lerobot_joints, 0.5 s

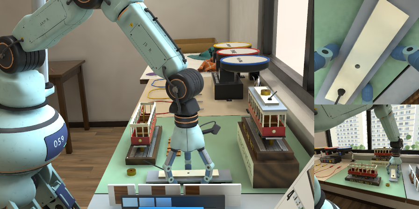R joints 18 49 83 4 40 61, 535 -179 16, 1 0 -100, 15 -99 0, 75, tips 0 -49 147, 38 23 147, -37 23 146. Torso joints 282. Base. Camera 654 -997 478, -22 93 -30, 98 21 -6
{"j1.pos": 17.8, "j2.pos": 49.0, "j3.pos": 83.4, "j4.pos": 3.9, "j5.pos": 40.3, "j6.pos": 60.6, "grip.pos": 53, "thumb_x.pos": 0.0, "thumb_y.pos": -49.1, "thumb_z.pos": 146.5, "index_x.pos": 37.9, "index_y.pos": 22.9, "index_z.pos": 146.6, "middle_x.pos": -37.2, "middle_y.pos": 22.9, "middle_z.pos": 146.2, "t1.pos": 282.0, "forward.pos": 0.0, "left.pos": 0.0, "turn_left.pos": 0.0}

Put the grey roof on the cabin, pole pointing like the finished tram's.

{"j1.pos": 17.8, "j2.pos": 46.6, "j3.pos": 83.9, "j4.pos": 3.8, "j5.pos": 42.1, "j6.pos": 60.7, "grip.pos": 38, "thumb_x.pos": 0.0, "thumb_y.pos": -36.7, "thumb_z.pos": 145.6, "index_x.pos": 28.8, "index_y.pos": 13.5, "index_z.pos": 145.1, "middle_x.pos": -29.1, "middle_y.pos": 13.8, "middle_z.pos": 144.6, "t1.pos": 282.1, "forward.pos": 0.0, "left.pos": 0.0, "turn_left.pos": 0.0}
